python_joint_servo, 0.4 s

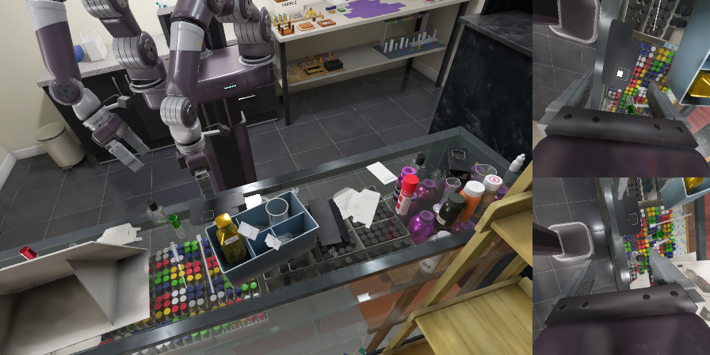R joints 25 12 24 119 53 35 16, 385 -228 195, 22 40 -89, 97 -1 24, 94. L joints -32 51 4 81 0 43 -52, 471 -72 125, 0 0 -100, 100 9 0, 94. Torso joints 940. Base. Camera 1073 14 682, -70 10 -70, 24 96 -11
right.servo_j([0.432, 0.218, 0.412, 2.077, 0.921, 0.605, 0.282])
right.gripper.move(0.094)
left.servo_j([-0.566, 0.894, 0.074, 1.421, -0.002, 0.752, -0.912])
left.gripper.move(0.094)
torso.move(0.940)
base.move(0.000, 0.000, 0.000)

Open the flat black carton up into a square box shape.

right.servo_j([0.432, 0.216, 0.413, 2.078, 0.921, 0.604, 0.280])
left.servo_j([-0.577, 0.975, 0.094, 1.370, -0.001, 0.694, -0.980])
